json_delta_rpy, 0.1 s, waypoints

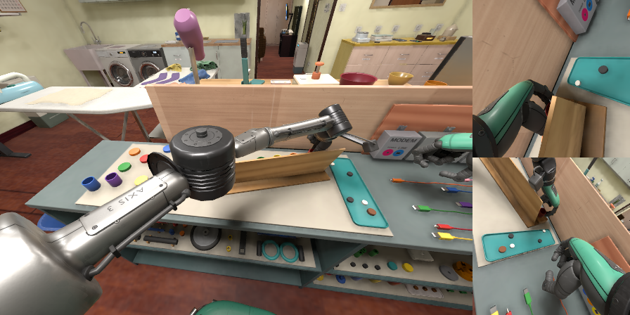R 528 -415 140, 0 0 -100, 72 70 0, 11, tips 17 28 106, 17 66 107, 6 43 74, -10 40 66, -21 39 60. L 646 -165 68, 10 19 -98, -90 44 -1, 31, tips 15 -23 124, 24 -69 125, 6 -69 126, -10 -43 56, -22 -42 51. Base. Head 12 34. Camera 159 18 464, 71 17 -68, 20 -98 -3

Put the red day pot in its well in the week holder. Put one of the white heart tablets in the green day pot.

{"right": {"position": {"x": 0.6, "y": -0.4, "z": 0.2}, "rotation": {"roll": 0.0, "pitch": 0.0, "yaw": -0.2}, "thumb": {"thumb_x": 0.0, "thumb_y": 0.1, "thumb_z": 0.0}, "index": {"index_x": -0.2, "index_y": -0.1, "index_z": 0.8}, "middle": {"middle_x": 0.0, "middle_y": 0.0, "middle_z": -0.8}, "ring": {"ring_x": 0.0, "ring_y": 0.0, "ring_z": -0.2}, "little": {"little_x": 0.4, "little_y": 0.1, "little_z": -0.5}}, "left": {"position": {"x": 0.7, "y": 2.7, "z": -6.7}, "rotation": {"roll": -5.1, "pitch": 2.6, "yaw": 0.4}, "grip": 0.18, "thumb": {"thumb_x": 2.0, "thumb_y": -12.0, "thumb_z": -2.0}, "index": {"index_x": -2.0, "index_y": 7.0, "index_z": -1.0}, "middle": {"middle_x": 0.4, "middle_y": 5.5, "middle_z": -2.1}, "ring": {"ring_x": 0.7, "ring_y": 0.5, "ring_z": -0.3}, "little": {"little_x": 0.7, "little_y": 0.9, "little_z": 0.7}}, "base": {"forward": -0.2, "left": 0.4, "turn_left": 0.0}, "head": {"pan": -0.7, "tilt": -0.1}}
